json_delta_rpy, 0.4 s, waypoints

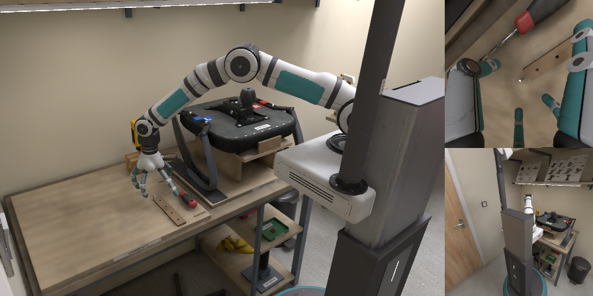R 583 410 65, 0 -1 -100, 0 100 -1, 98, tips 0 -62 146, 113 -37 129, 32 45 147, -32 44 146, -112 -36 129. Base. Camera -426 854 791, 71 -54 -46, -60 -80 2

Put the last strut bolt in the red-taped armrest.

{"arm": {"position": {"x": -1.1, "y": 0.3, "z": -2.5}, "grip": 0.42, "thumb": {"thumb_x": 0.0, "thumb_y": 13.8, "thumb_z": 0.0}, "index": {"index_x": -0.3, "index_y": 0.1, "index_z": 0.0}, "middle": {"middle_x": -11.0, "middle_y": -15.8, "middle_z": -9.1}, "ring": {"ring_x": 11.0, "ring_y": -14.6, "ring_z": -9.2}, "little": {"little_x": -0.3, "little_y": -0.1, "little_z": -0.3}}}
